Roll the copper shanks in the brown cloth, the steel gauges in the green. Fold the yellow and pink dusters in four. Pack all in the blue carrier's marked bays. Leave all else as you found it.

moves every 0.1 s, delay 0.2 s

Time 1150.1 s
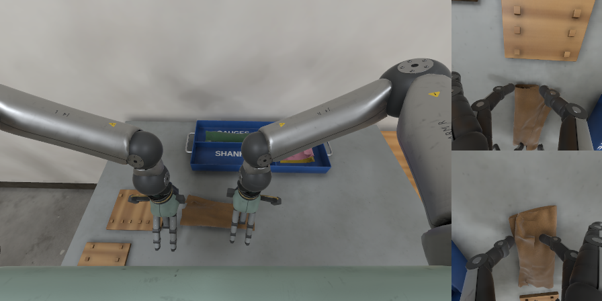C555 R515658305493600500488499401040t500470645i523601631m500529647r477601631e583553320 L460653300500600499505501600041t500530645i523397629m500472647r477397629e397547311 E500554

R500499501t500501501i500503497m500500501r500503497
R500499502t500500501m500501502r500504497
Rt500504500i500499500m500497500r500499500
R501499501t500499501i500502498m500502501r500502499
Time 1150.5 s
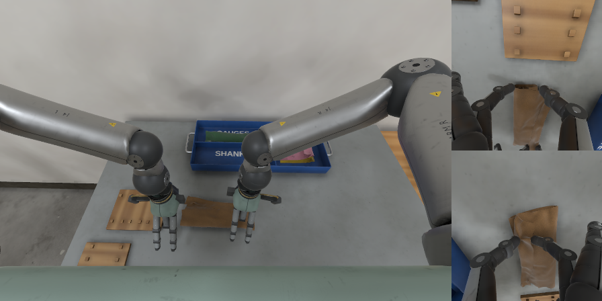C555 R515658306493600500488499401021t500478644i523599632m500517644r477600632e583552320 L460653300500600499506501600041t500530645i523397629m500472647r477397629e397547310 E500554

R501499501t500499501m500502501
R501499501t500499500i500503498m500501501
R500499501t500501501m500500501
R500498502t500501500m500499500
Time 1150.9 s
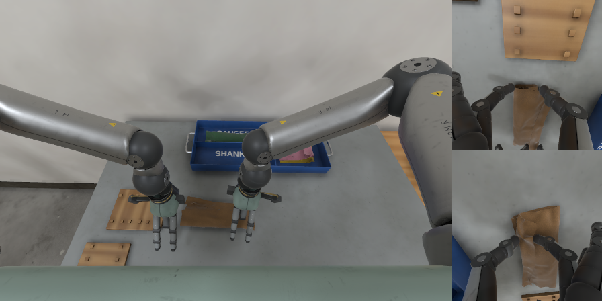C555 R515658307493600500488499401023t500478645i523602629m500519646r477600632e584552320 L460653300500600499505501600041t500530645i523397629m500472647r477397629e397547311 E500554

Rt500506499i500498502m500492498r500500499
R501499500t500502500i500499500m500499500r500501499
Rt500504499i500499500m500495499r500501499
Rt500499500i500502498m500503501
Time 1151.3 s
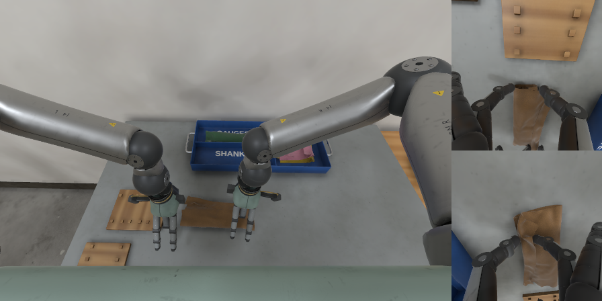C555 R515657307493600500488499401016t500481644i523602630m500515645r477600632e584552320 L460653300500600499505501600041t500530645i523397629m500472647r477397629e397547310 E500554

Ri500502498r500504496
Rt500500501i500504497m500502501r500503497
R500499500t500502500m500497499
Rt500506498i500500499m500490497r500500499e499496501
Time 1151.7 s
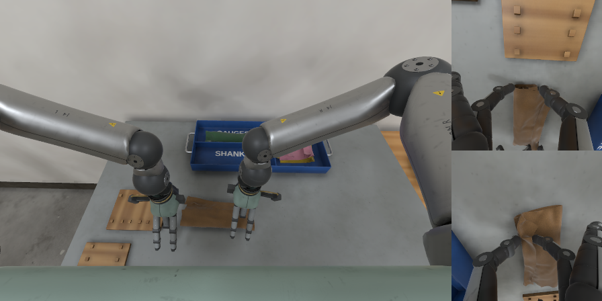C555 R515657308493600500488499401017t500481644i523599632m500516646r477600632e584552320 L460653300500600499506501600041t500530645i523397629m500472647r477397629e397547311 E500554

R500499501t500502500i500502498m500498500r500503497
Rt500503499i500501499m500497499
R501499500t500508498i500497503m500491497r500502498
R501500500t500513495i500494505m500482492r500498501
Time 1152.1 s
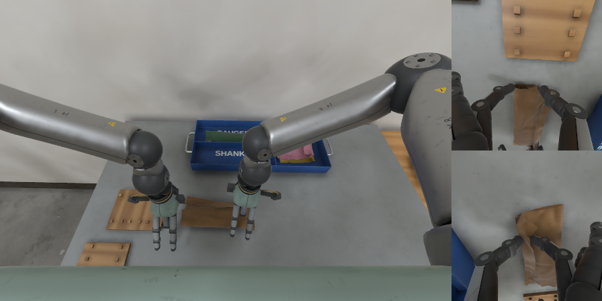C555 R515657308493600500488499401009t500484644i523601630m500511645r477597634e583550320 L460653300500600499505501600041t500530645i523397629m500472647r477397629e397547310 E500554

R501499501t500512495i500494505m500483492r500496503
R500499501t500511496i500494505r500496503
R500499501i500494505r500498502
R500499500i500493505r500499501
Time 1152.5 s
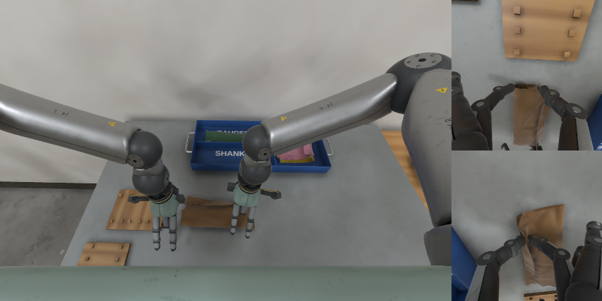C555 R515657309493600500488499401000t500489643i523596634m500506643r477592638e584550320 L460653300500600499505501600041t500530645i523397629m500472647r477397629e397547310 E500554

Rm500485493
Rt500511495r500499500
Ri500497502
Ri500496502
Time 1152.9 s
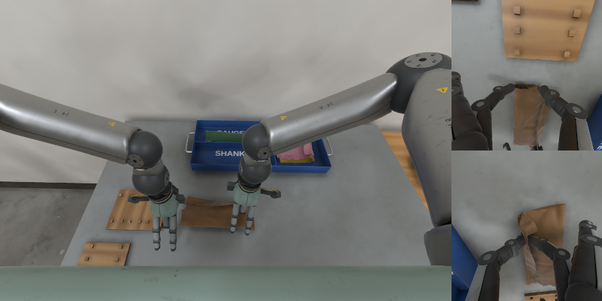C555 R515657309493600500488499401000t500489643i523589640m500506644r477590640e584550320 L460653300500600499505501600041t500530645i523397629m500472647r477397629e397547310 E500554

hold
hold
Ri500496502r500504497
Ri500496502
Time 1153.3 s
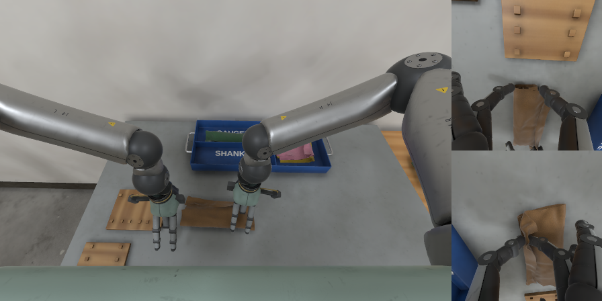C555 R515657309493600500488499401000t500489643i523585642m500507644r477584643e584550320 L460653300500600499505501600041t500530645i523397629m500472647r477397629e397547310 E500554

Ri500496502
Ri500497501
Ri500497501
Ri500497501
hold
hold
Rm500484492
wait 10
R500498499
R500496498
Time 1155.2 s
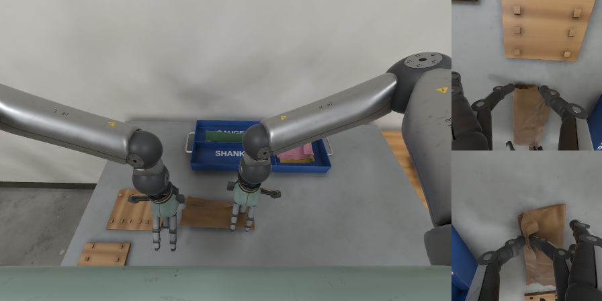C555 R515657309493600500488499401000t500490643i523578645m500507644r477583643e584550320 L460653300500600499505501600041t500530645i523397629m500472647r477397629e397547310 E500554

R500493497
R500491496
R499490496
R499489497
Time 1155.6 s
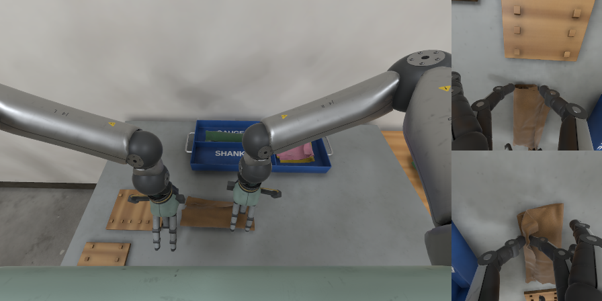C555 R515655309493600500488499401000t500490643i523578645m500507644r477583643e584549320 L460653300500600499505501600041t500530645i523397629m500472647r477397629e397547310 E500554

R500490498500500499500
R500491499
R499490500
R499489501
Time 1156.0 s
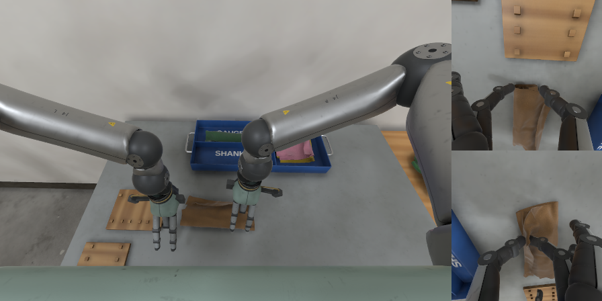C555 R515650308494600500488499401000t500490643i523578645m500507644r477583643e583546320 L460653300500600499506501600041t500530645i523397629m500472647r477397629e397547310 E500554

R500490501
R500491501
R500493501
R500495501
